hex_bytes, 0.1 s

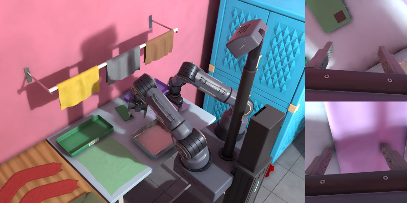R 158 1331 1488, 0 100 0, -66 0 75, 93. L -74 1282 1379, -10 99 10, 99 10 -2, 82. Base. Camera 1351, 1 65 76, 100 -2 0

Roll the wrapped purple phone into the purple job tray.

8047FC80E800800800268800800800800800800402800800800
